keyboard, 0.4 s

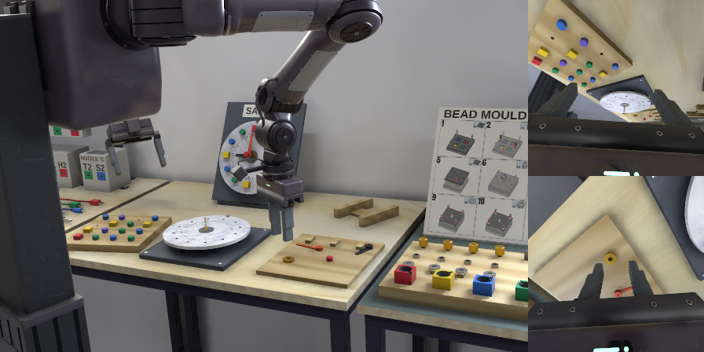R 2 498 1322, 0 100 0, -50 0 87, 36. L -348 426 1679, 26 84 -48, 88 0 48, 110. Base. Camera 571, -2 27 96, 100 7 0

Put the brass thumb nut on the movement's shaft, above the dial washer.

R> d8 f21 s6 q4
